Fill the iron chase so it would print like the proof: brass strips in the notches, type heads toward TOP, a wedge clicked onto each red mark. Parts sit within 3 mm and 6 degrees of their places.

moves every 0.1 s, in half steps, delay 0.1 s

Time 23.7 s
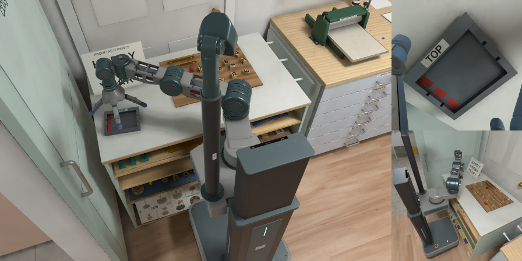C552 R391783509500600501517501402160t500406657i624500638m500593658r376500638e461728499

hold
hold
R499514502
R499528502500502500500
R500540500
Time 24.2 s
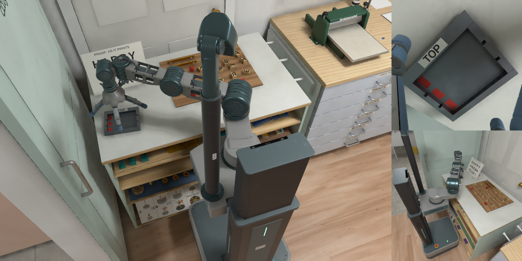C552 R391786509500600500517500401160t500406657i624500638m500593658r376500638e461730499

R498540499
R498538499
R500534500
R500526500
R500514500
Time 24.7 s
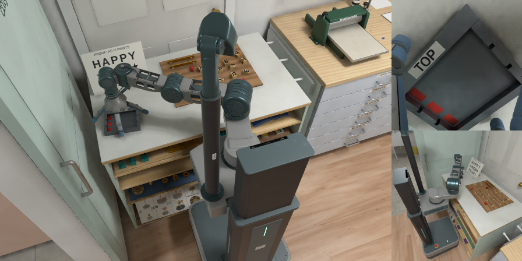C552 R391795509500600500516500401160t500406657i624500638m500593658r376500638e461740499

R500506500
hold
hold
hold
Rt500512500m500488500
hold
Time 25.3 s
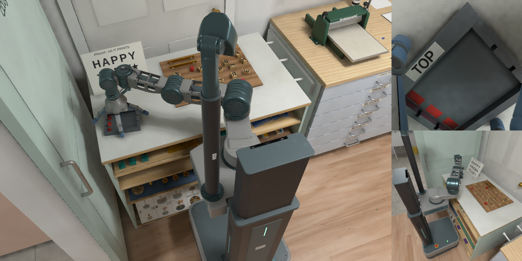C552 R391796509500600500516500401160t500409658i624500638m500591658r376500638e461741499

Rt500511499m500489499
Rt500511499m500490499
Rt500503500m500499500
Rt500504502i498500502m500491503r502500502
Rt500512503i496500504m500478504r504500504
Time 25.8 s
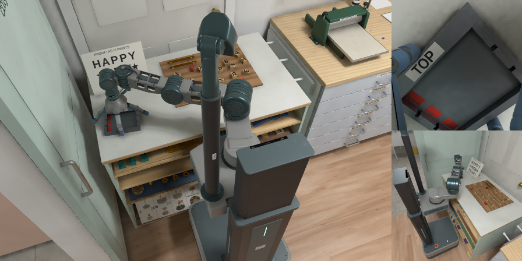C552 R391796509500600500516500401143t500421657i624500638m500583657r376500638e461741499

Rt500519502i493500506m500466503r507500506
Rt500519502i493500505r507500505
Rt500520501i493500505m500466501r507500505
Ri493500505r507500505
Ri493500505r507500505
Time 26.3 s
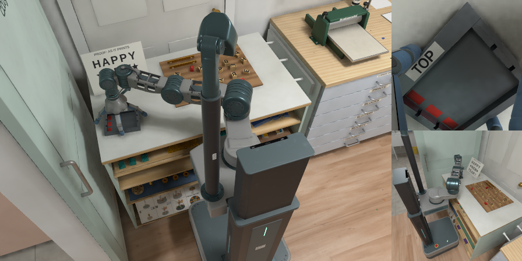C552 R391796509500600500516500401139t500423658i614500646m500581658r386500646e461741499

Ri493500505r507500505
R502500501i493500505r507500505
R505500503i493500504r507500504
R512500506i492500504r508500504
R526500515
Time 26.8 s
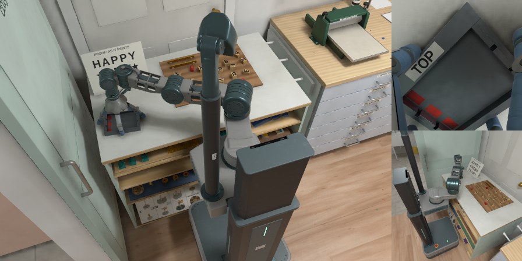C552 R391796509499600500517500401139t500422658i603500653m500580658r397500653e461740499

R542500523i494500503r506500503
R558500532
R568500539
R573500541
R575500542
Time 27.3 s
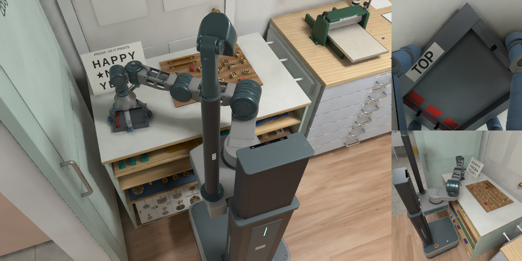C552 R404796516499600500517501401139t500423658i597500656m500581658r402500656e473741503

R573500541
R569500537
R560500532
R551500528
R537500521
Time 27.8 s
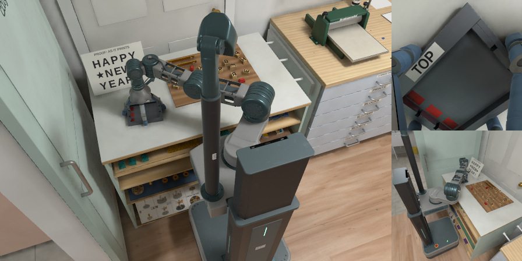C552 R419796524499600500517500401139t500423658i597500656m500581658r403500656e486741506

R526500515
R515500510
hold
hold
hold
Rt500515501m500475502
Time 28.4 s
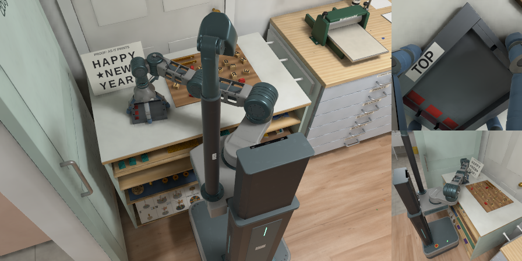C552 R422796525500600500517500401139t500423658i597500656m500581658r403500656e488740506

Rt500505501m500492502
Rt500499500m500501500
Rt500497500m500503500
Rt500495500m500504500
Rt500488501i513500493m500511500r487500493
Rt500487500i518500489m500509500r482500489
Ri520500487r480500487
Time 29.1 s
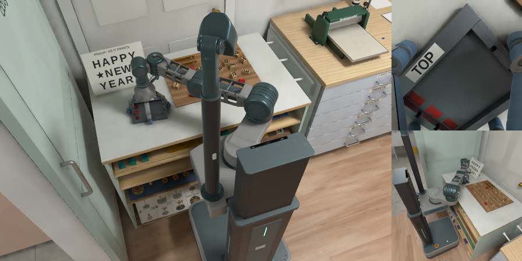C552 R422796526500600500516500401160t500410658i607500651m500593657r393500651e488740506

Ri515500489m500501500r485500489
Rr490500492
Ri506500495r494500495
hold
hold
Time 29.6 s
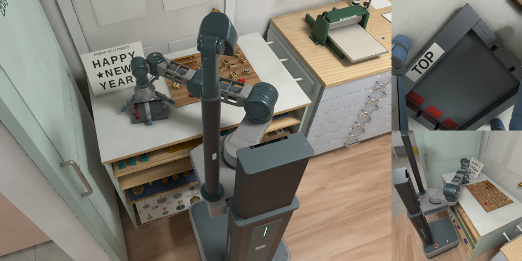C552 R422796526500600500516500401160t500406657i623500639m500594657r377500639e488740506

R500494500r499500499
R500486500i501500499
R500470500
R500456500
R500446500
R501448498
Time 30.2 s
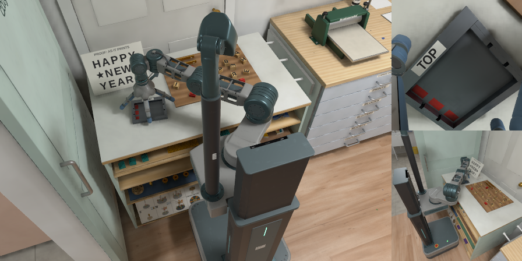C552 R422789526500600500516500401160t500406657i624500638m500594657r376500638e488732506

R501466498
hold
hold
hold
hold
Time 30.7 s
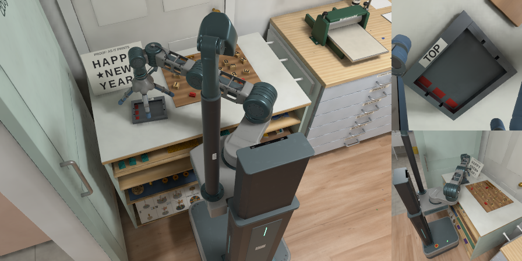C552 R422783525500600500516500401160t500406657i624500638m500594657r376500638e488728506

R508496511500512500500t500512500m500488500
R520492523500526500500
R537490541500550500500t500511500m500489500e532488503
R548490556500570500500t500511499m500489499e539484506
R557492569500584500500t500511500m500489500e541490512
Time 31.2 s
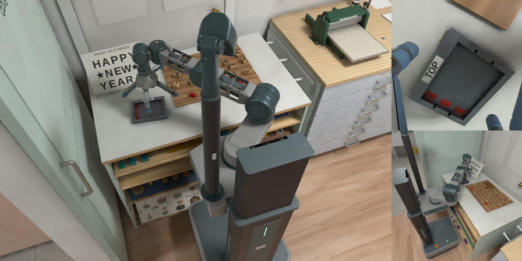C552 R429782533500600500482500402139t500422658i624500638m500580658r376500638e494725507

R556494575500588500500t500511500m500489500
R555498577500590500500t500512500m500488500
R554500579500590500500t500511500m500488500
R552500580500590500500t500511500m500489500
R549498581501590498500t500512500m500488500
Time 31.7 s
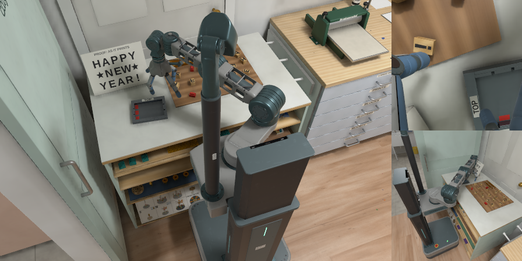C552 R444781554500600499415499447103t500440658i624500638m500562658r376500638e502722513

R544498581501590498500t500512500m500488500
R539500582500590500500t500512500m500488500
R539498587502590501500t500512500m500488500
R539502587502590501500t500512500m500488500e507448544
R535500590500590500500t500513500m500487500e506426550
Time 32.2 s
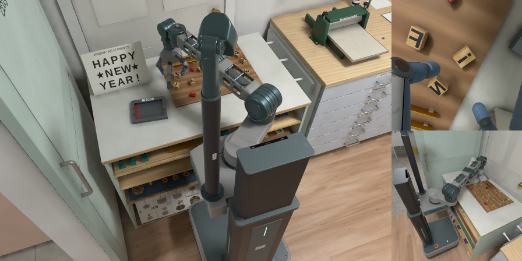C552 R455781576500600500404500528067t500459658i624500638m500545658r376500638e504722524

R533496586500590500500t500513500m500487500
R527500588502588501500t500513500m500487500
R526502587502586501500t500513500m500487500e479506550
R522506576504576502500t500506500m500487500e477510540
R515512564504560502500t500506500m500488500
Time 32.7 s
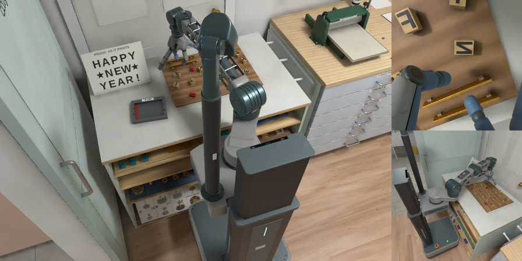C552 R462782599500600500452500588028t500478658i624500638m500526658r376500638e500719537

R511510546505542503500m500494499
R508508529506526501500t500504498m500496498
R503504513506512501500t500502500m500498500
hold
R502500501
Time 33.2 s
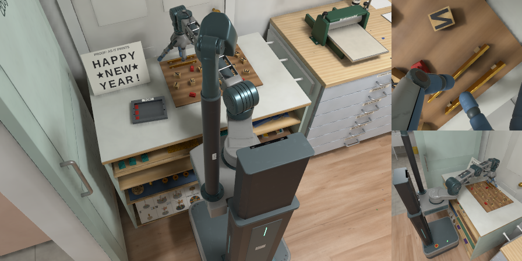C552 R463783605499600503473496596017t500482658i624500638m500518657r376500638e498722539

hold
hold
R500512500498498499500t500498500m500502500
R501524498496498498500
R501528498496498498500
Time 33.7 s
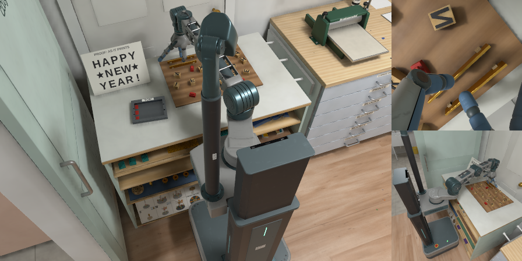C552 R463786605499600502472498596019t500481658i624500638m500519658r376500638e497724540

R501524498496498498500
R500528500
R497536501497498501500
R500532500
R503522499500500500500
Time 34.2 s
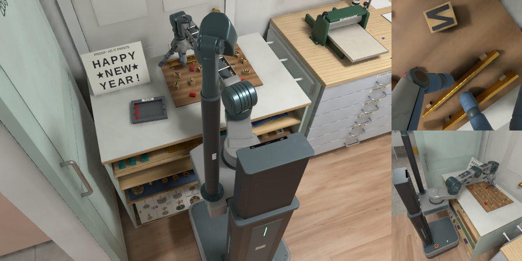C552 R464794605500600500471500596020t500480658i624500638m500520658r376500638e497728541

hold
R500508500
Rt500499500
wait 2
R500504500t500505500m500495500
R500500500
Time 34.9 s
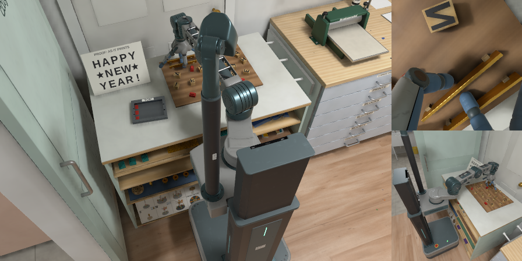C552 R464794605500600500470500596019t500481657i624500638m500519658r376500638e497728541

Rt500505500m500495500
R500500500t500505500m500495500
Rt500505500m500495500
Rt500505500m500495500
Rt500505500m500495500
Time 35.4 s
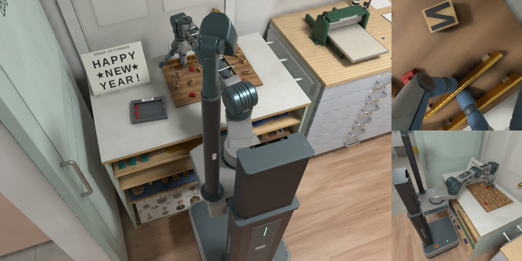C552 R463794605500600500470500596003t500489658i624500638m500512658r376500638e497727541

Rt500500499m500497500
Rt500507495i498500502m500489493r502500502
R500500500t500515490i494500505m500478485r505500504
R500492500t500520487i493500506m500472479r507500506
R500480500t500519488i493500505r507500505
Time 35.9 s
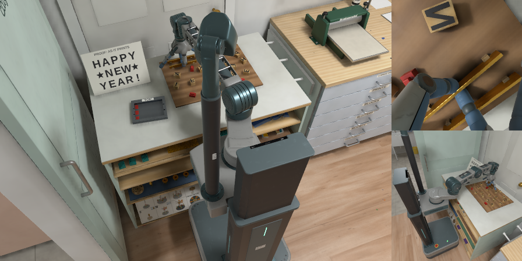C552 R464794605500600500470500596000t500491656i620500642m500509657r380500641e497727541

R500466500502500501500t500518489i493500505m500473481r507500505
R500456496i493500505r507500505
R498462481i493500505r507500505
R490476461500502500500i493500505r507500505
R479482427500504500500i493500504r507500504e523444454
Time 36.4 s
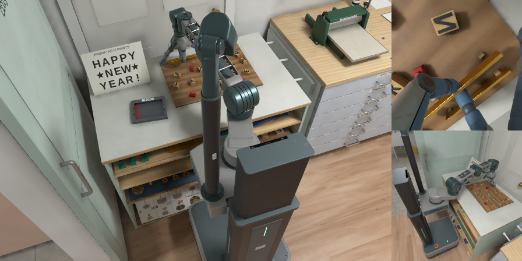C552 R463785601500600501471499596000t500491656i609500649m500509657r390500649e499721538

R467480396500504500500i493500504r507500504e521430437
R457482377498504499500i492500504r507500504e514436429
R450490374497506501500e507450434
R444496375497506501500i495500503r505500503e499462436
R440498375497506501500i496500502r505500502e490472441
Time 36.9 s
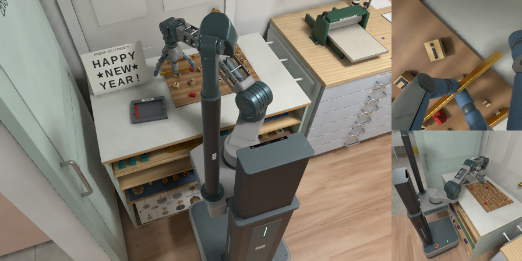C552 R451782571500600501476499597000t500491656i600500654m500509657r399500654e502706520

R432500378498506499500
R425500383498506499500
R420502388497504501500
R420504397497504501500
R428514412498504499500
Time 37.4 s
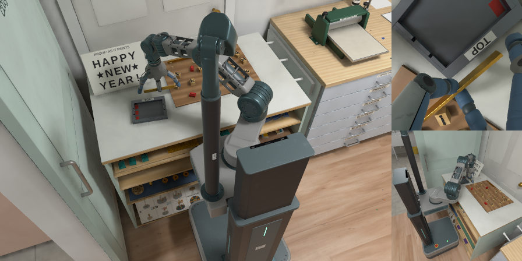C552 R432783541500600500481500598000t500491656i597500656m500509657r403500655e494702507

R439522431500504500500e458520477
R456524453e470522485
R474518471499502502500e481514493
R488510487e489504499
hold
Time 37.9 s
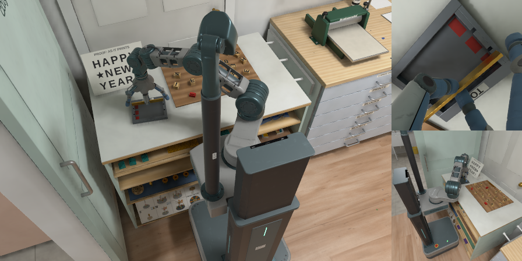C552 R421788529500600500483500599000t500491656i597500656m500509657r403500655e486705503

hold
hold
hold
R504506497504500496500
R508512493509500491500
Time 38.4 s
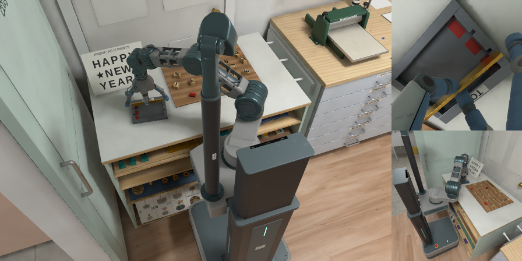C552 R422788529501600501484499599000t500491656i597500656m500509657r403500655e486705502

R506514492509498491500
R502512496
R500510500501500498500
R500506500
R499502502
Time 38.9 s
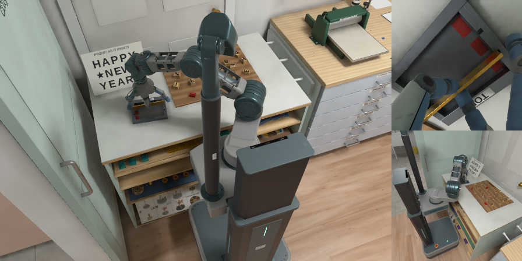C552 R423791528505600504483496598000t500491656i597500656m500509657r403500655e484706500

R499500502500502500500
R498502504
R498502504
R499502502500498504500
R499504502499496506500
